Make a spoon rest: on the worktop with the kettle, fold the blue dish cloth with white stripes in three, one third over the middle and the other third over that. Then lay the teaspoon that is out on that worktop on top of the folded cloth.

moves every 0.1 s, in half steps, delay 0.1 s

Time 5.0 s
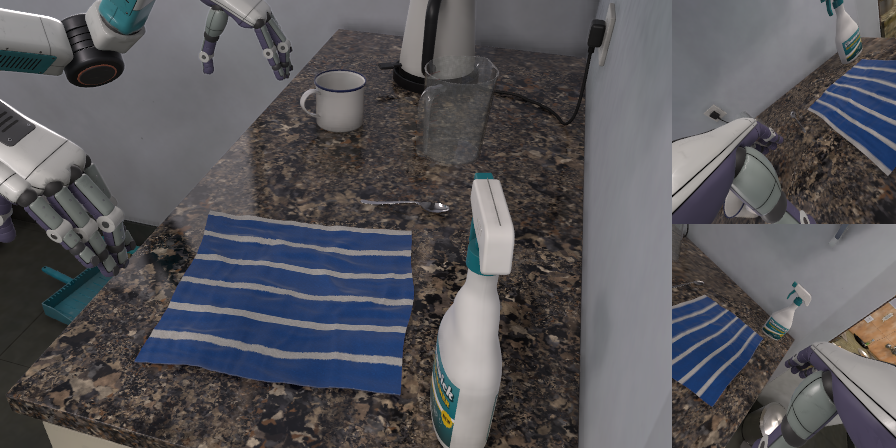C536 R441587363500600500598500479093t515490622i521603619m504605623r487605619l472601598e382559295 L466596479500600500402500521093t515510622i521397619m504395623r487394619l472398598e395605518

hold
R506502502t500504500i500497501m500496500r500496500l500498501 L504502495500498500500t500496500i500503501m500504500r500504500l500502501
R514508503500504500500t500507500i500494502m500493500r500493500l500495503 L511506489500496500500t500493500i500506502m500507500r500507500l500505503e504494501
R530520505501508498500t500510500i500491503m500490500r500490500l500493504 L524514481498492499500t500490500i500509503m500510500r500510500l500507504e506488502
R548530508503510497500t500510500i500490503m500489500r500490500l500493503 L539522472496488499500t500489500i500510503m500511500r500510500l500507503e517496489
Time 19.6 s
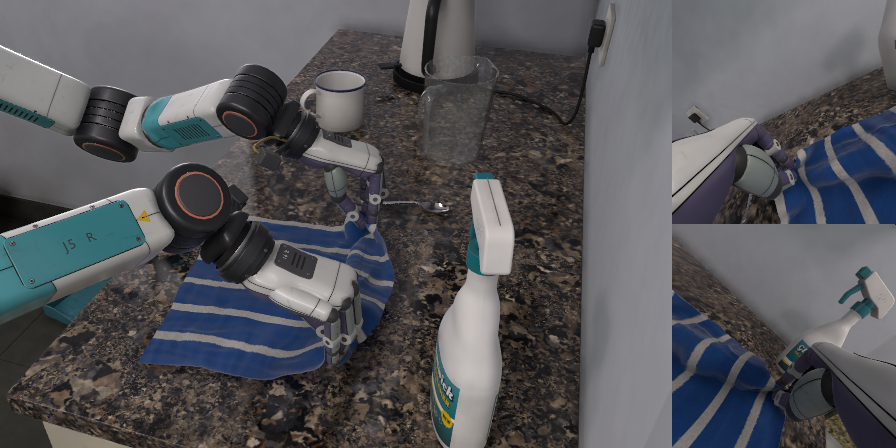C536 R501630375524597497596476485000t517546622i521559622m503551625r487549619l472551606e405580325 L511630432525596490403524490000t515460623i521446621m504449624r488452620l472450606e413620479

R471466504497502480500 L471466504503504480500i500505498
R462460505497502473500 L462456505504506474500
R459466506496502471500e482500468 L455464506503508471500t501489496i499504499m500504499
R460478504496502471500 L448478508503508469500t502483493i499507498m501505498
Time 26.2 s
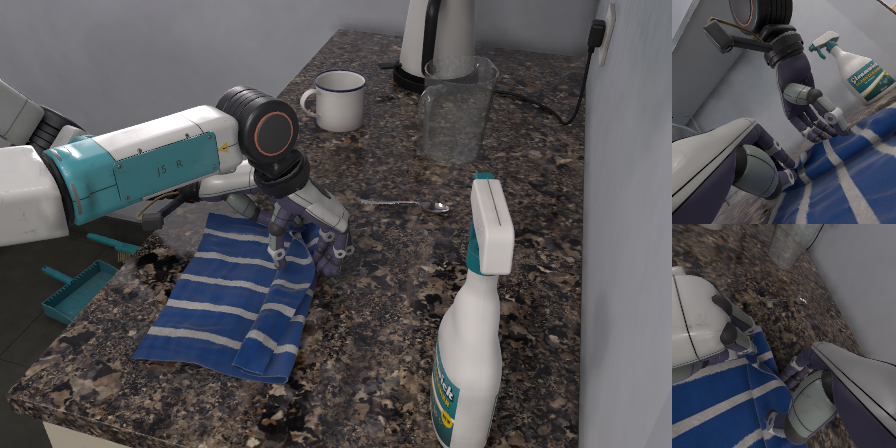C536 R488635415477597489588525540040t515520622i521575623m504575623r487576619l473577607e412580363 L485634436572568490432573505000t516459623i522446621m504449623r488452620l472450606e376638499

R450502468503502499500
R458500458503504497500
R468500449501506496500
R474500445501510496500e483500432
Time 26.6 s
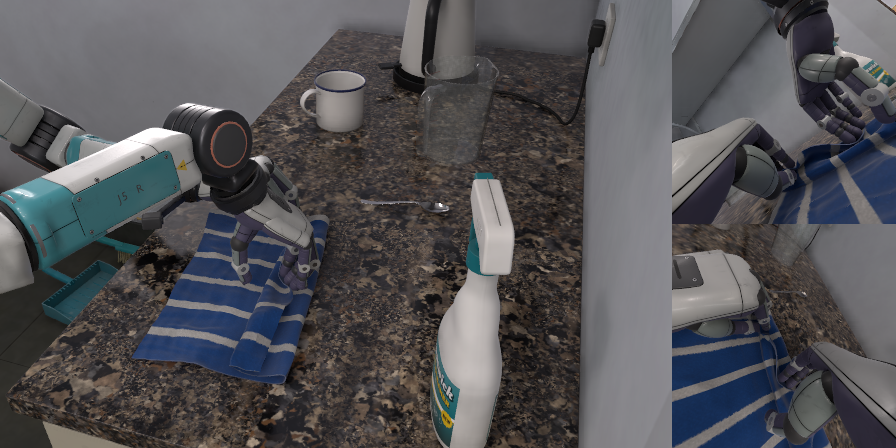C536 R477636406480598491590521538040t515520622i521575623m504575623r487576619l473577607e409583339 L485634436572568490432573505000t516459623i522446621m504449623r488452620l472450606e376638499

R479502443501516496500e481498437
R482500442501520496500e480500441
R482500442502524494500e478502445
R483502444502528494500
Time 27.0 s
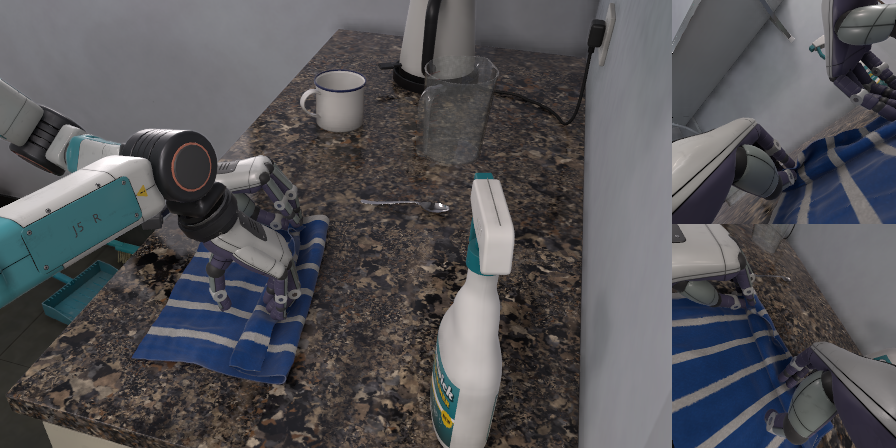C536 R474636395483598495595518527040t515520622i521575623m504575623r487576619l473577607e406583329 L485634436572568490432573505000t516459623i522446621m504449623r488452620l472450606e376638499

R486500452501526496500
R489500462501520496500
R493498474499514497500
R495500481499512497500
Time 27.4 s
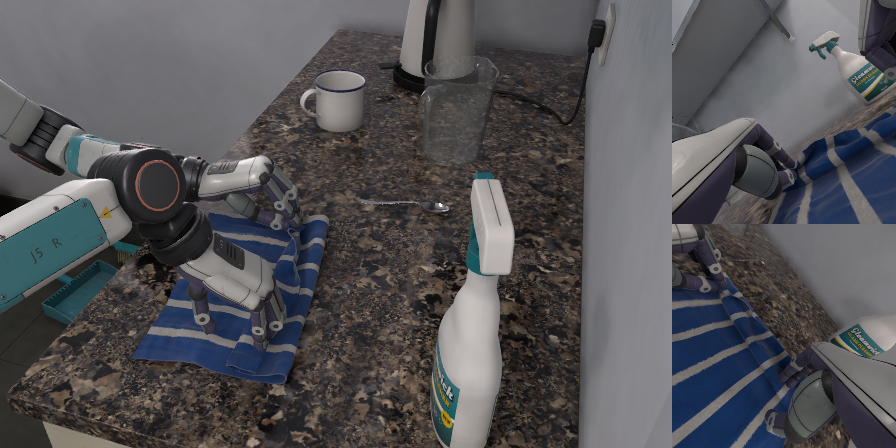C536 R471636385486599499598514510040t515520622i521575623m504575623r487576619l473577607e401584319 L485634436572568490432573505000t516459623i522446621m504449623r488452620l472450606e376638499

R497500490
hold
R498498499
hold
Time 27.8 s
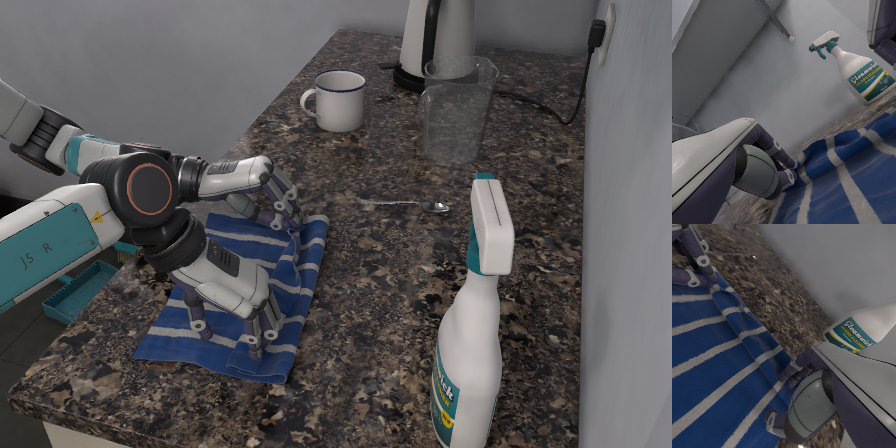C536 R471636383487599499599513506040t515520622i521575623m504575623r487576619l473577607e400584318 L485634436572568490432573505000t516459623i522446621m504449623r488452620l472450606e376638499

hold
R496498500 L498498499
R491502501
R481502504 L501500503
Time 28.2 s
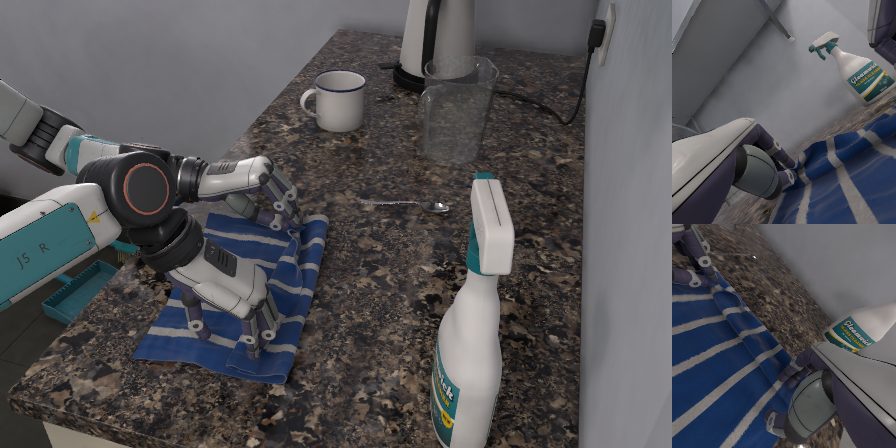C536 R470636383487599499599513506040t515520622i521575623m504575623r487576619l473577607e400584317 L485634435572568490432573505000t516459623i522446621m504449623r488452620l472450606e376638498

R472500506
R463500507
R459502506
R459502506e491498484
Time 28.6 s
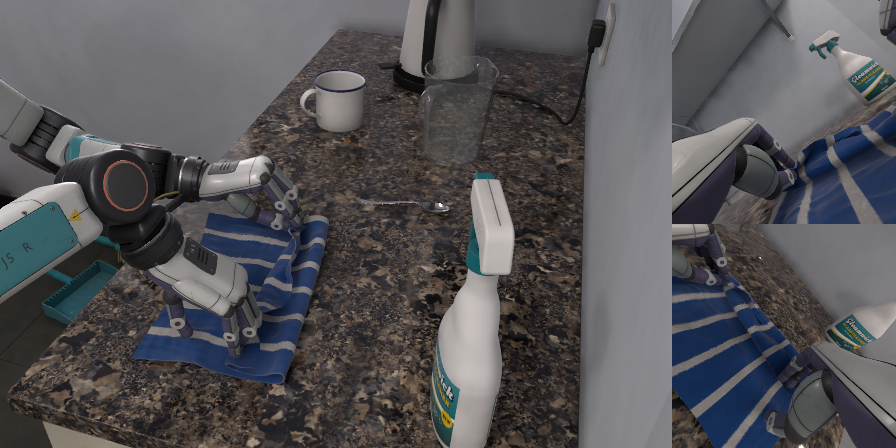C536 R464637385487599499599513507040t515520622i521575623m504575623r487576619l473577607e398585315 L485634436572568490432573504000t516459623i522446621m504449623r488452620l472450606e376638499

R459500506e492496486 L499498497
R463494507e494496489
R470486512
R488474521
